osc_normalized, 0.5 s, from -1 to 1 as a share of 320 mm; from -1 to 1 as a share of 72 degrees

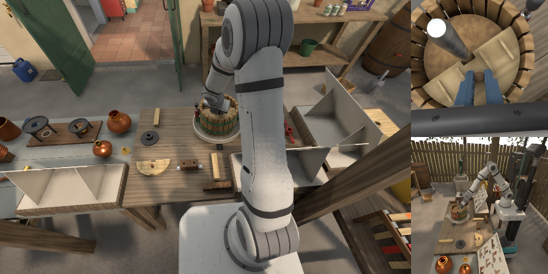R 616 23 195, 39 -23 -89, -50 -86 0, 14. Base. Head -5 53. Camera -3 144 819, 60 -5 -80, -8 -100 0

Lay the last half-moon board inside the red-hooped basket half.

[-0.007, 0.004, 0.014, 0.000, 0.000, 0.000, 0.47, 0.000, 0.000, 0.000, 0.000, 0.000]
